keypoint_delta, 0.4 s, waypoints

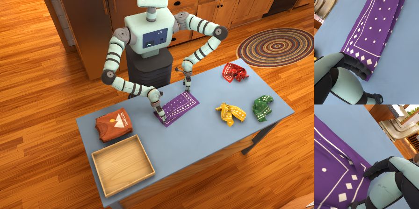R 62 1243 745, 0 100 0, 54 0 -84, 57, tips 13 6 105, 18 73 106, 4 78 105. L 251 1238 1015, -5 98 19, -26 -20 94, 41, tips 12 -13 104, 18 -66 106, 3 -67 106. Base. Camera 2098, 2 82 57, 100 -3 0

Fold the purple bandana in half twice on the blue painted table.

R501477499492500511506501490t500492500i500507500m500502500 L500478500502501496499500505t500500500i500500499m501500499 B500500500
